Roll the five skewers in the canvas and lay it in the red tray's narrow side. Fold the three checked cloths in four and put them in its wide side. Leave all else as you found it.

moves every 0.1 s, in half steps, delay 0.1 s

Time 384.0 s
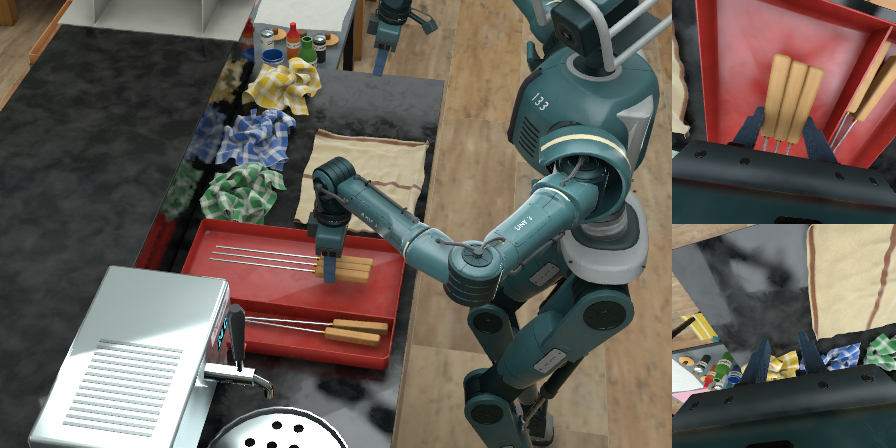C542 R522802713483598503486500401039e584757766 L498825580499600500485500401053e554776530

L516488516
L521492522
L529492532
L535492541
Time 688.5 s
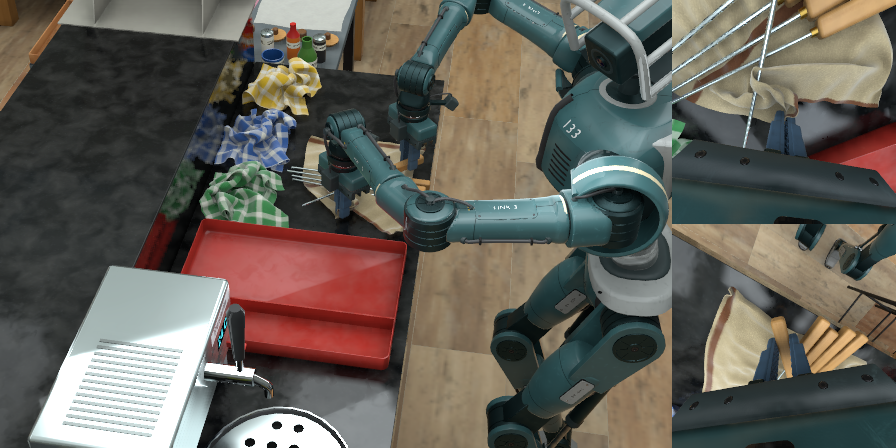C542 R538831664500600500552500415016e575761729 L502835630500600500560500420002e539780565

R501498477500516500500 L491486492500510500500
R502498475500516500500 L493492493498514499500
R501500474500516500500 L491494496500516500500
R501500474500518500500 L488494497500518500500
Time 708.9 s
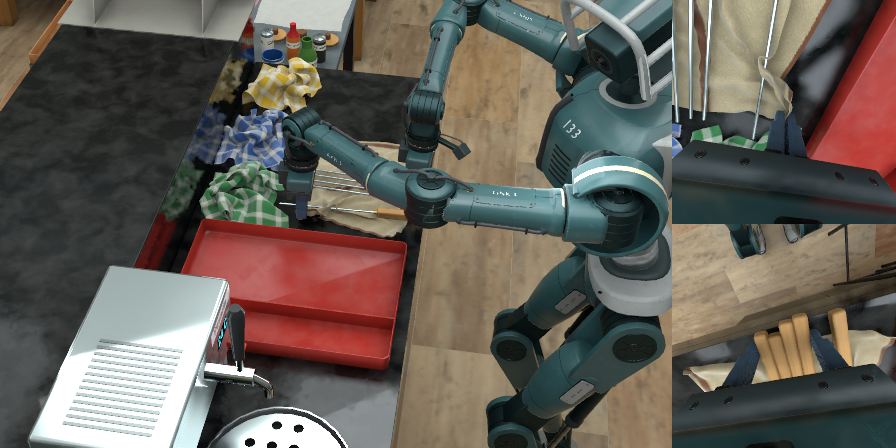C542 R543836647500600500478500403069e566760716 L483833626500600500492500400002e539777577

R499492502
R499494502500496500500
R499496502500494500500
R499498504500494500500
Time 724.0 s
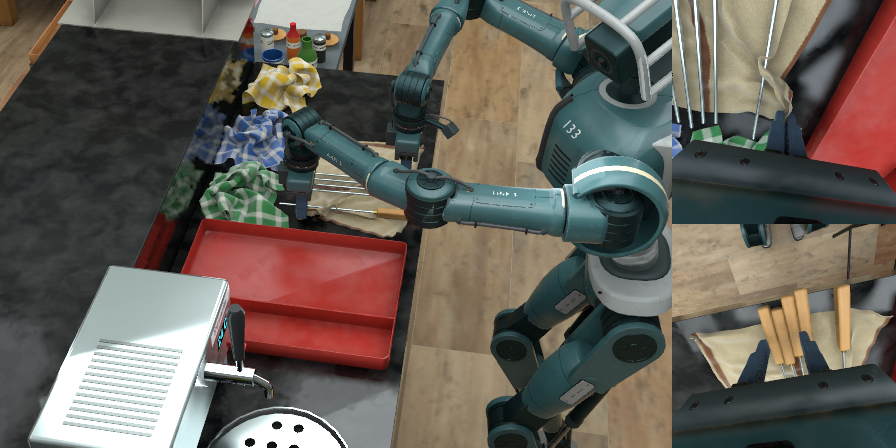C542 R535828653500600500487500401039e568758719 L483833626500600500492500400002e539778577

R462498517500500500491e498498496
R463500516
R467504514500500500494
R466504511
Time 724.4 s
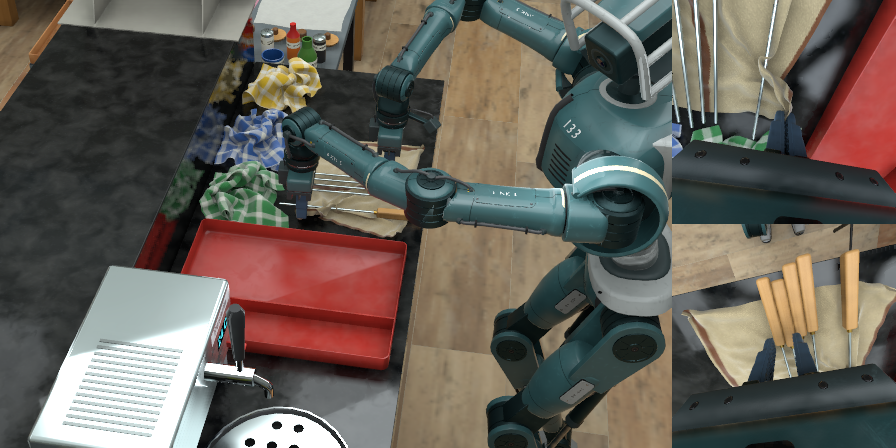C542 R527828656500600500487500401025e568759718 L483833626500600500492500400002e539777577

R466506511500500500494
R469508510
R470508511502500501496
R477506509
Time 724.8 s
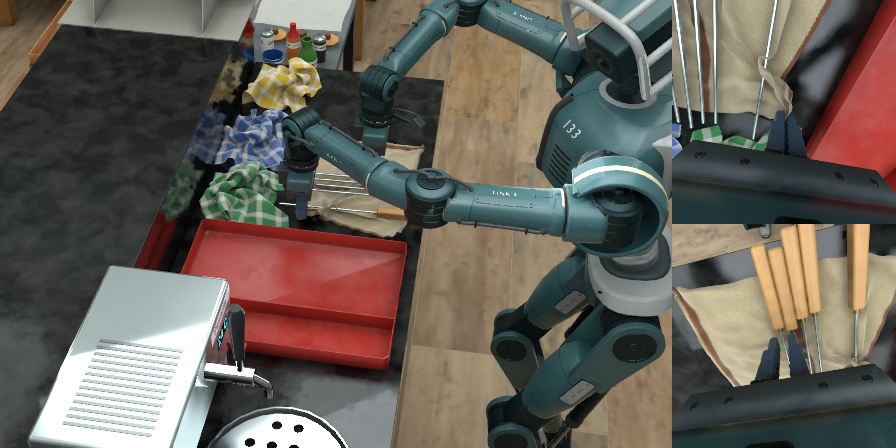C542 R519830659501600500487500401009e566761717 L483833626500600500492500400002e539777577

R484506506
R491504503
hold
hold
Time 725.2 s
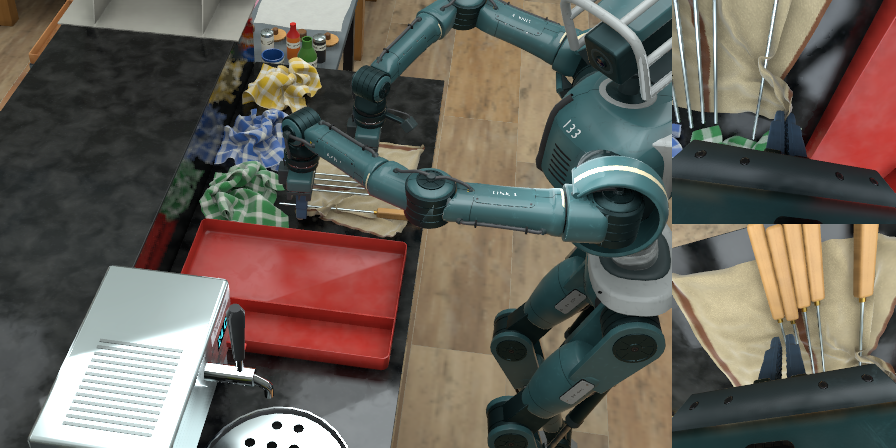C542 R516831660500600500487500401008e565762715 L483833626500600500492500400002e539777577

hold
R500506500
R500512500
R500518500
R501520498
R501520498
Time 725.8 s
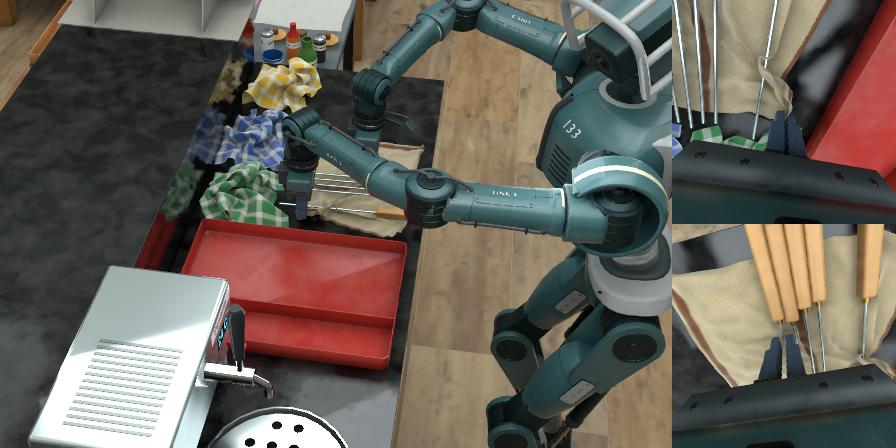C542 R516833660500600500487500401008e565763715 L483833626500600500492500400002e539777577

R500514500
R500506500
hold
R503500499
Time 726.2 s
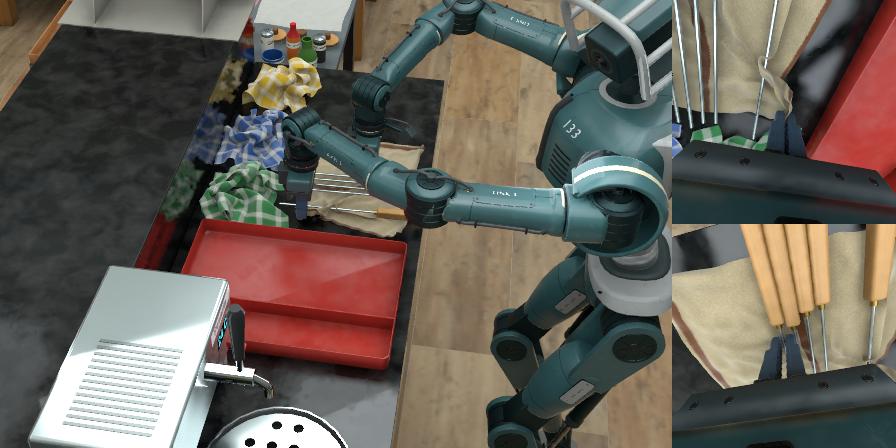C542 R516836659500600500487500401008e565765715 L483833626500600500492500400002e539777577

R506500499e503492502
R510500500
R514500497
R516500498
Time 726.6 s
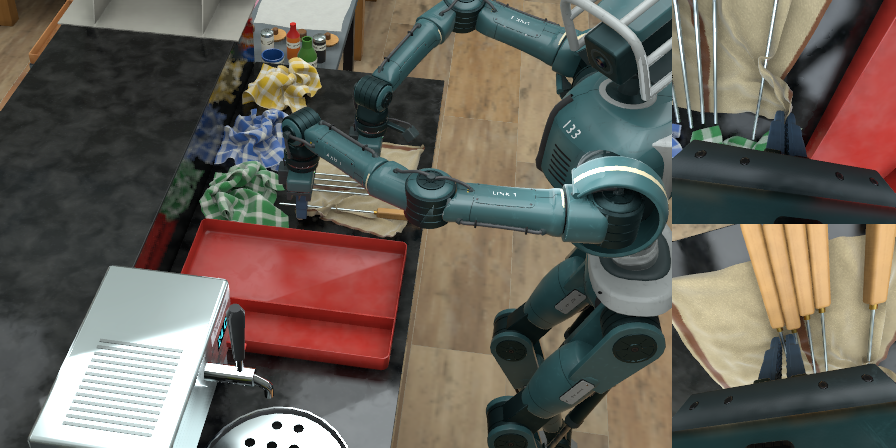C542 R518836659500600500487500401008e565764715 L483833626500600500492500400002e539778577

R518500498
R517500497
R516500498
R510500500
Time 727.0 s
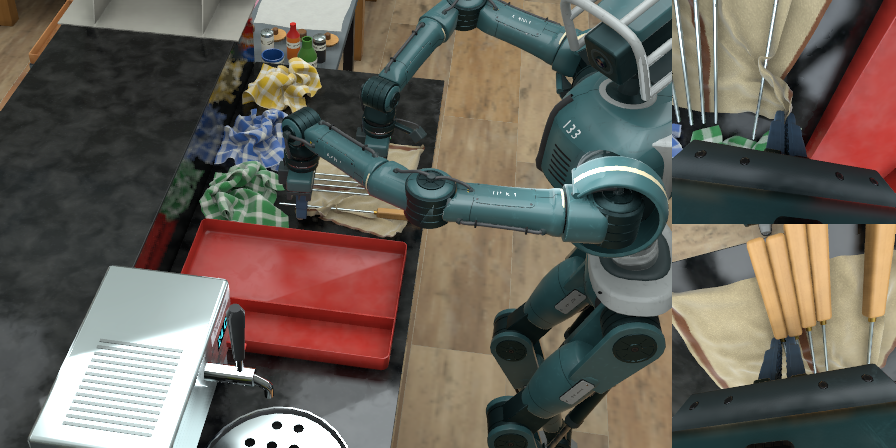C542 R521836659500600500487500401008e566764717 L483833626500600500492500400002e539778577

R506500499
R500500500
R494500501
R490500500
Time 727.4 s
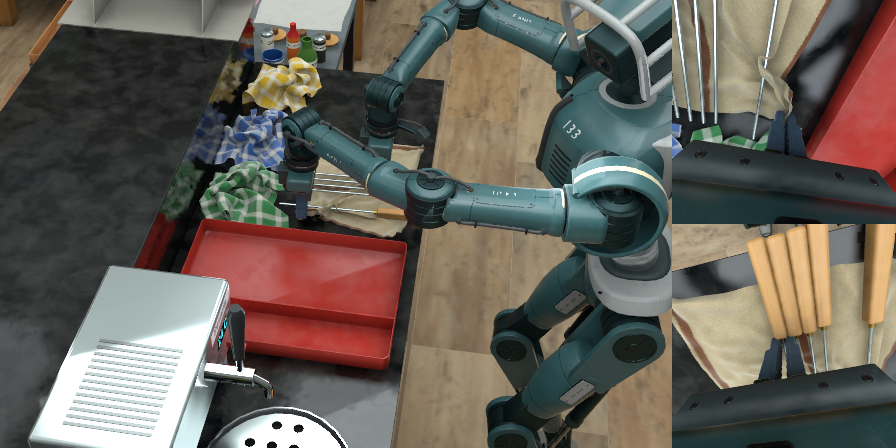C542 R523836659500600500487500401008e566763718 L483833626500600500492500400002e539778577

R490500500
hold
hold
R500500500500500500503
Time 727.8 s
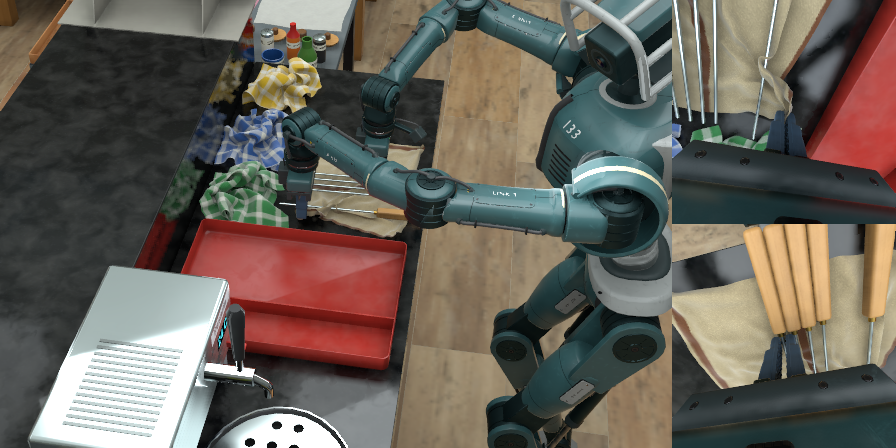C542 R521836659500600500487500401008e566764717 L483833626500600500492500400002e539778577

R500500500500500500503
R500500500500500500495
hold
R500500500500500500497
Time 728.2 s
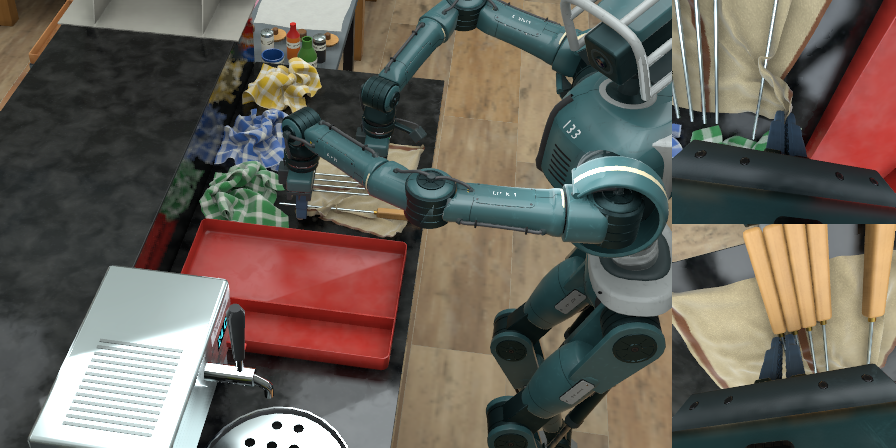C542 R521836659500600500487500401004e566764717 L483833626500600500492500400002e539778577

hold
hold
hold
R500496500
R501490503
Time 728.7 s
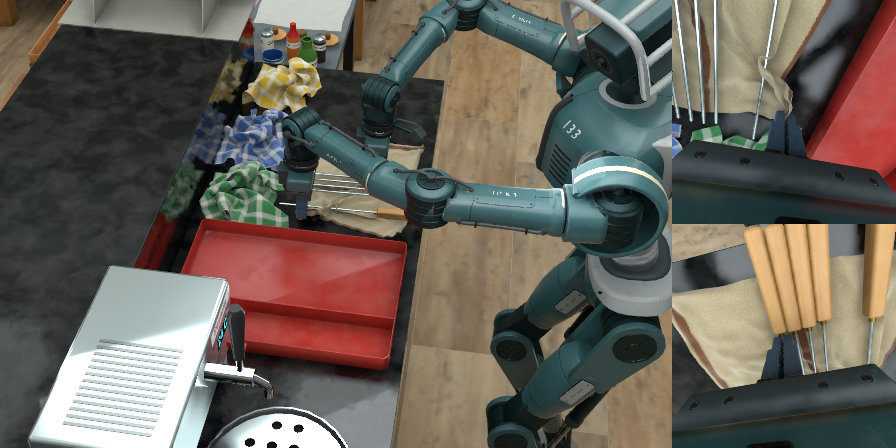C542 R521836659500600500487500401003e566764717 L483833626500600500492500400002e539778577

R501486503
R501484503
R500484500
R500484500
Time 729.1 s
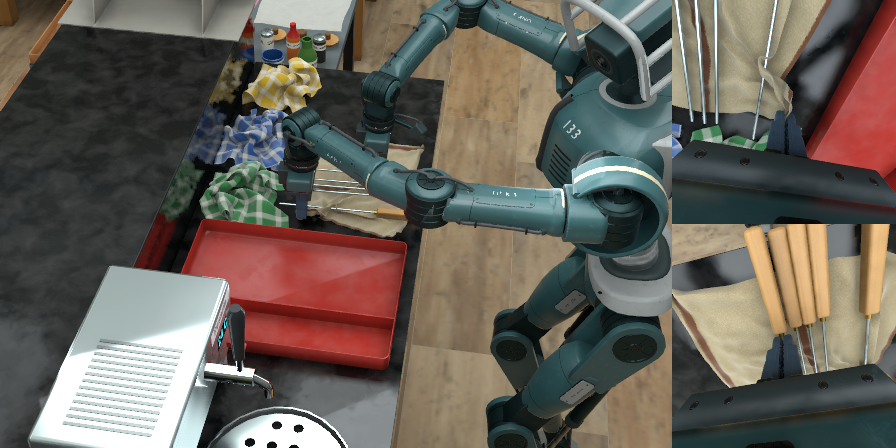C542 R521833660500600500487500401003e566763718 L483833626500600500492500400002e539778577

R499486497
R499490494
R498492492
R498494489
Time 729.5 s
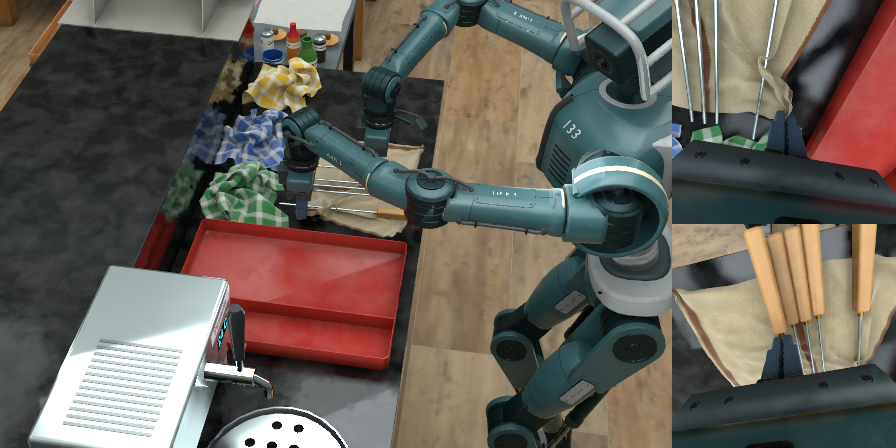C542 R521831659500600500487500401003e567762717 L483833626500600500492500400002e539778577

R498496482
R497500476e491494482
R496502471e490494479
R496500471
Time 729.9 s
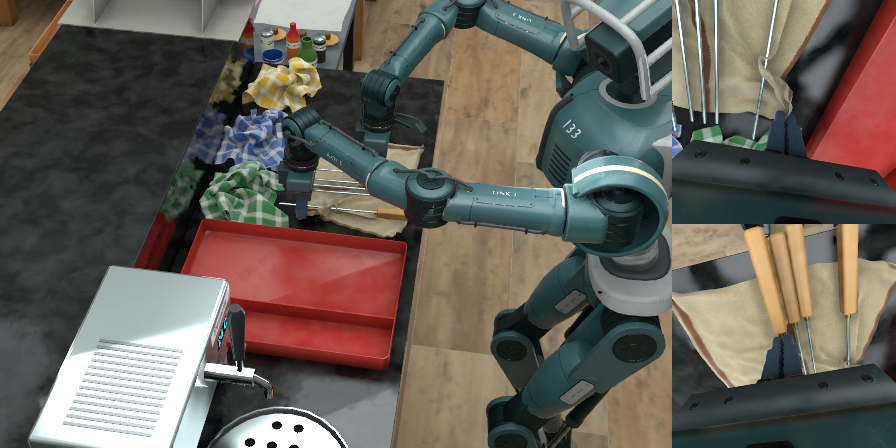C542 R520830654500600500487500401003e565761714 L483833626500600500492500400002e539777577

R495500475
R496500481
R499502487
R499504494
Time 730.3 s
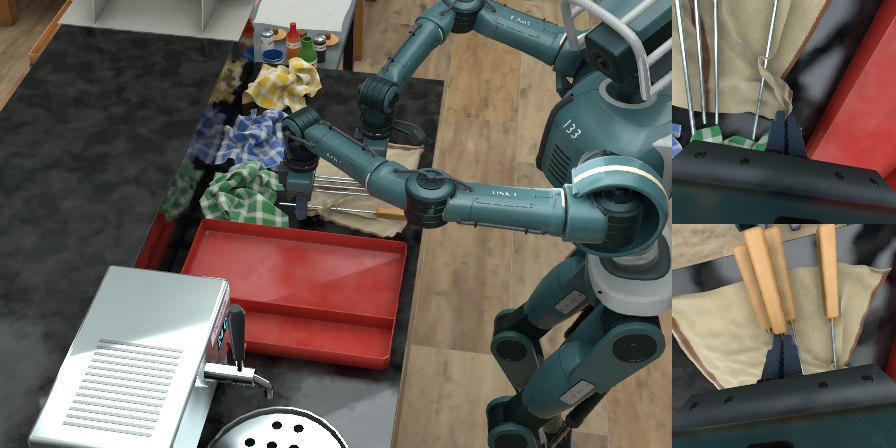C542 R520830649500600500487500401003e563761710 L483833626500600500492500400002e539777577

R498506499
R500508500
R501508498
R501506498
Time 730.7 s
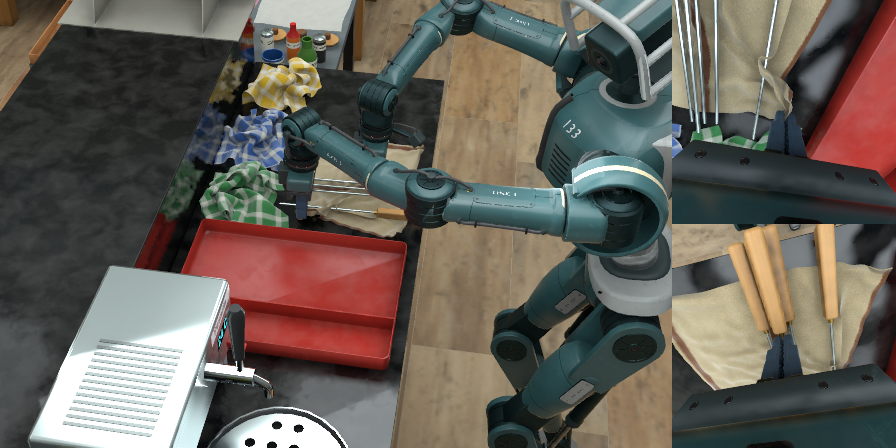C542 R520832649500600500487500401003e562762709 L483833626500600500492500400002e539777577

hold
hold
R500502500500500500510
R500502500500500500504
R500500500499500502503
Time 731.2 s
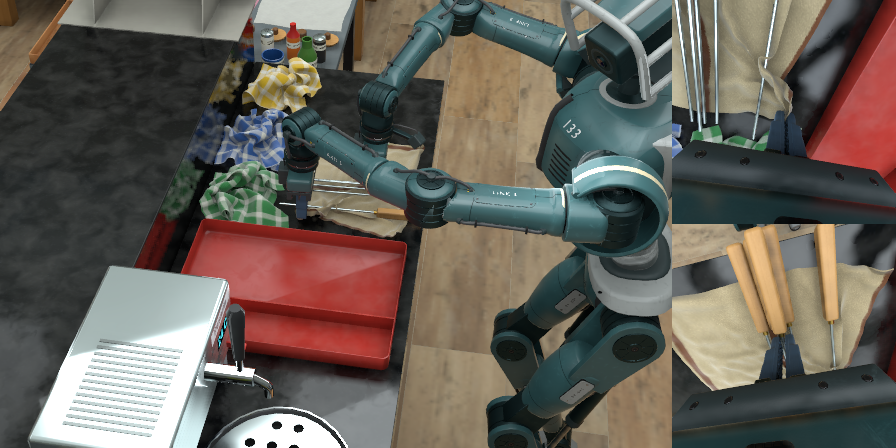C542 R520832648500600500487500401011e562762709 L483833626500600500492500400002e539777577

hold
R499498502500500500507
hold
R500498500
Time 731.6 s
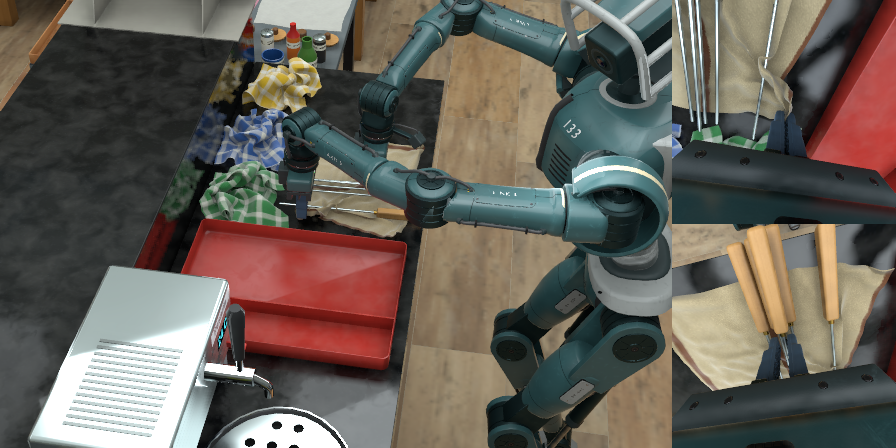C542 R520832649500600500487500401012e562762709 L483833626500600500492500400002e539777577

R501492498
R503484499
R503480499
R503480499
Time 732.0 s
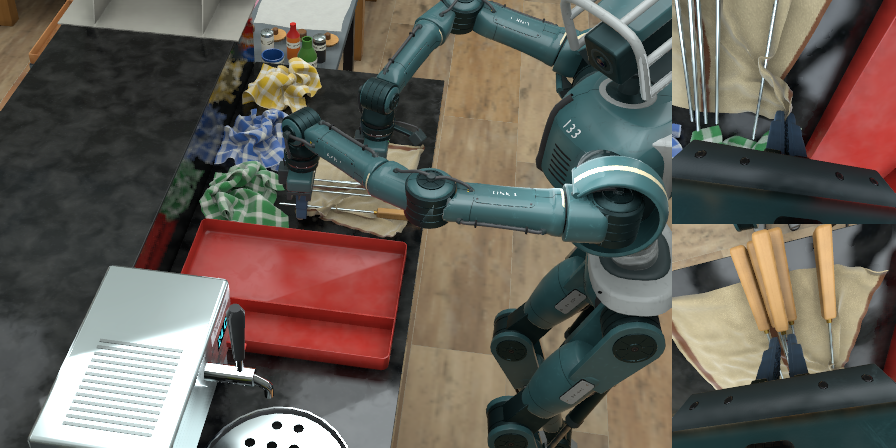C542 R520830649500600500487500401012e563761709 L483833626500600500492500400002e539777577

R503484499
R501490498501500503503
R497496493500500507500
R495502487500500510500
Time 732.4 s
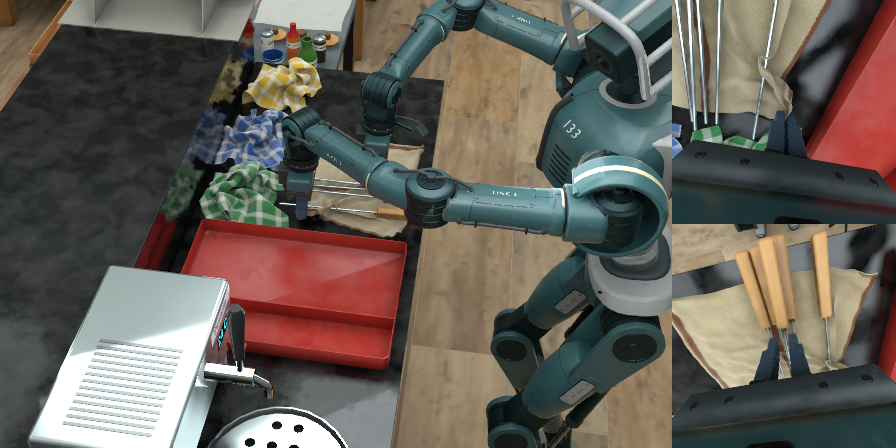C542 R520827648498600500487500401015e563760710 L483833626500600500492500400002e539777577

R494504481502498511500
R492504476502498511500e495490482
R491506470502500511500e495490479
R491506470502500511503e491496474
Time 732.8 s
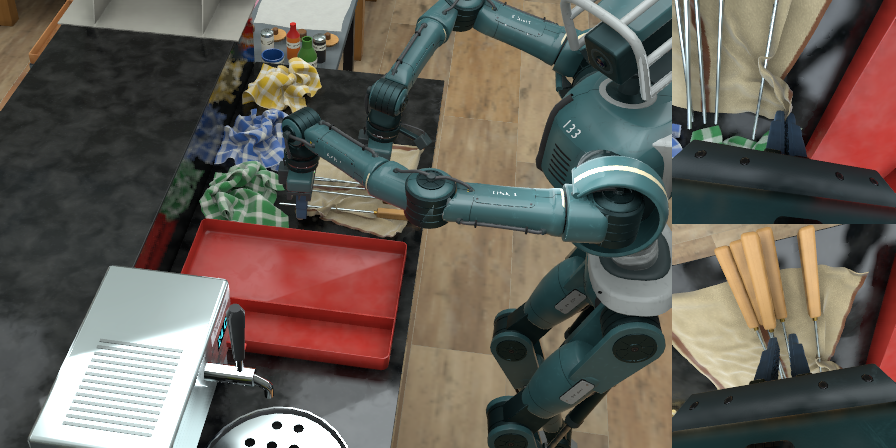C542 R519827644490599501488500401015e562758707 L483833626500600500492500400002e539777577

R490506469502500511500e493498478
R491506467502500511500e492498476
R491506470501498513500e492498476
R492504476501498513500e495496482
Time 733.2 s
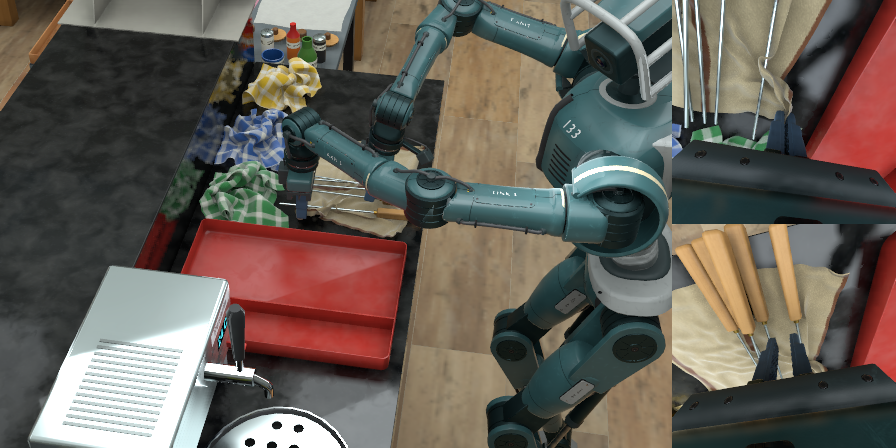C542 R517829636481598502488500401018e561758701 L483833626500600500492500400002e539777577

R494502481500500510500e497496486
R496502485500500507500
hold
hold
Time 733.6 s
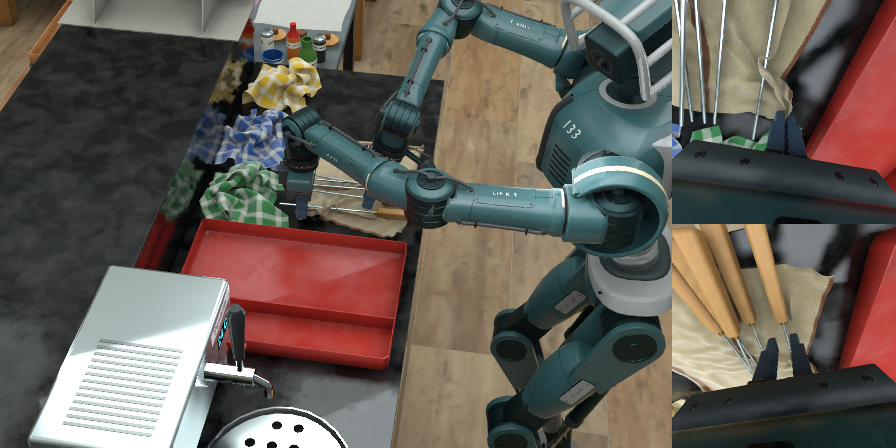C542 R516830633475597503489500401018e560757698 L483833626500600500492500400002e539778577

hold
hold
hold
hold
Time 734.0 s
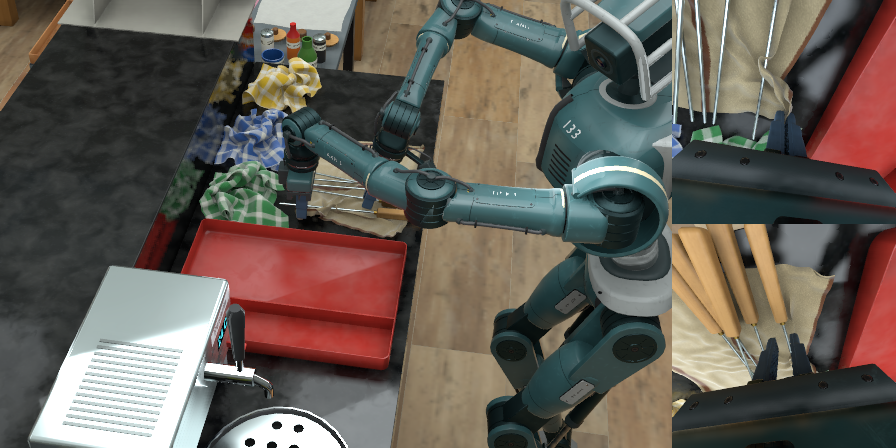C542 R516830633475597503489500401018e560757698 L483833626500600500492500400002e539778577

hold
hold
hold
hold
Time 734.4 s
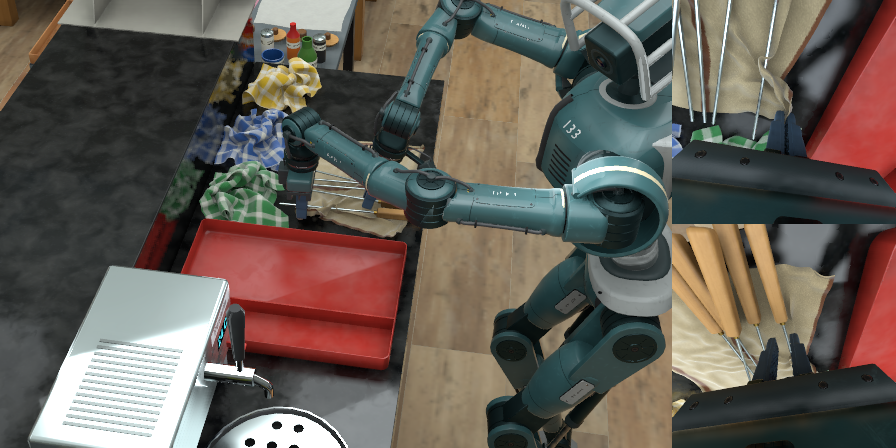C542 R516830633475597503489500401018e560757698 L483833626500600500492500400002e539778577

hold
hold
hold
hold
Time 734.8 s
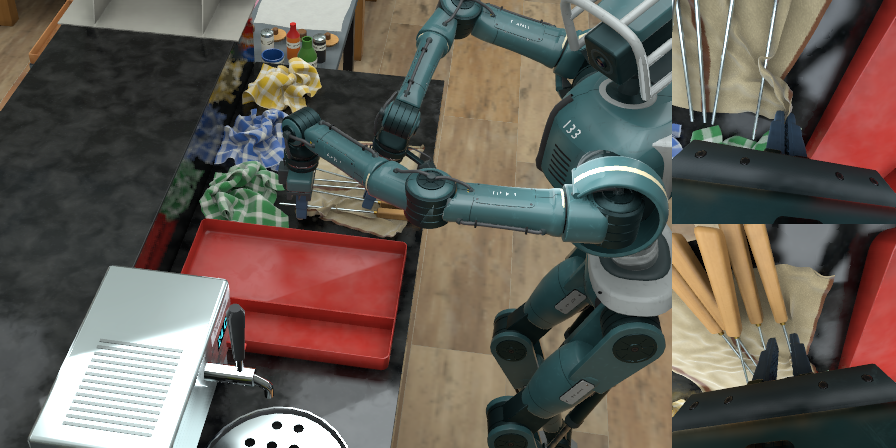C542 R516830633475597503489500401018e560757698 L483833626500600500492500400002e539778577

hold
hold
hold
hold
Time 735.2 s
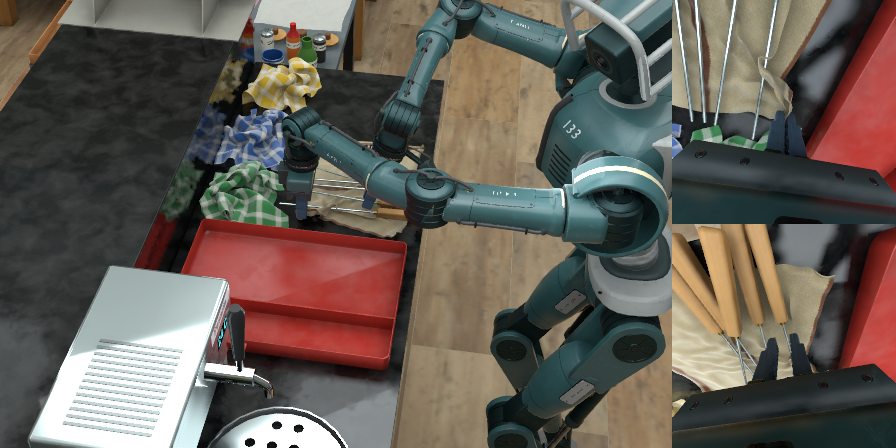C542 R516830633475597503489500401018e560757698 L483833626500600500492500400002e539778577

hold
hold
L498502499
L497506498
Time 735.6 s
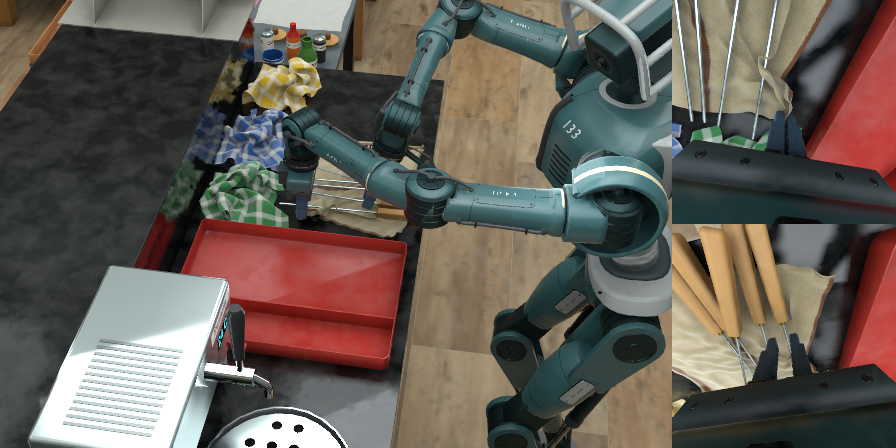C542 R516830633475597503489500401018e560757698 L483833626500600500492500400002e539778577

L495510497
L493510496
L493508496
L495506497500502500510
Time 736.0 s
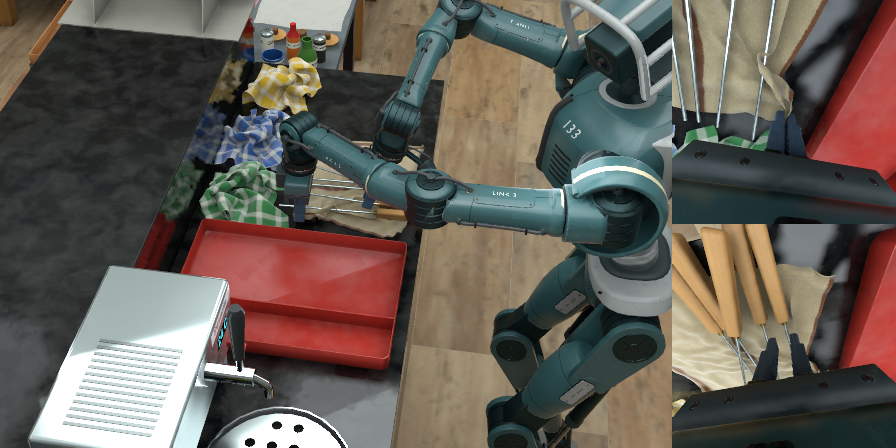C542 R516830633475597503489500401018e560757698 L482834625500600500492500400002e540778577

L497504498500502500506
hold
L501500498
L501500498500500500508
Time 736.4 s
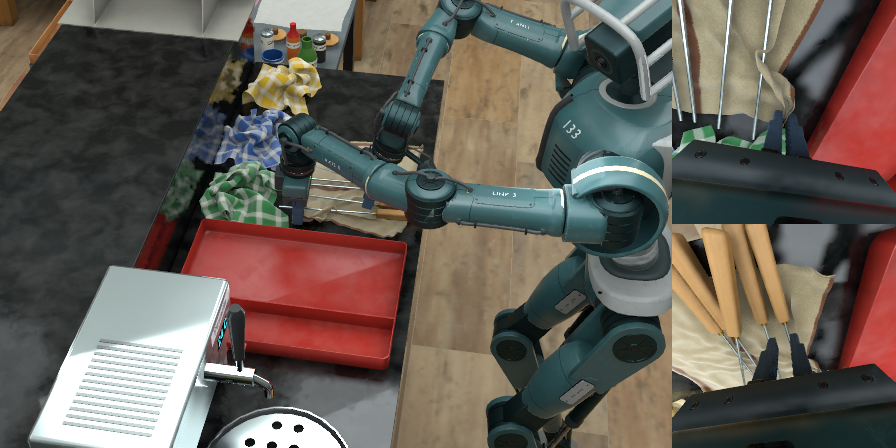C542 R516830633475597503489500401018e560757698 L481835624500600500491500400007e540779578

hold
hold
hold
L500498500500500500507
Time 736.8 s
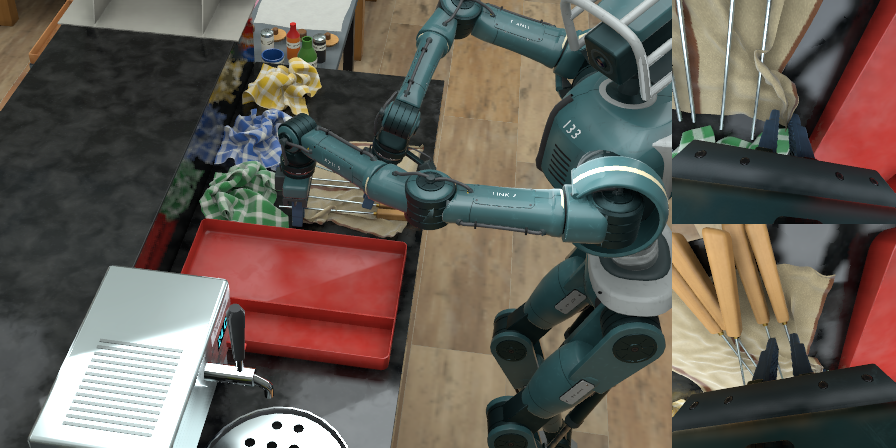C542 R516830633475597503489500401018e560757698 L481835624500600500491500400015e540779578

hold
L499498497500500500503
L499488497
L501474496
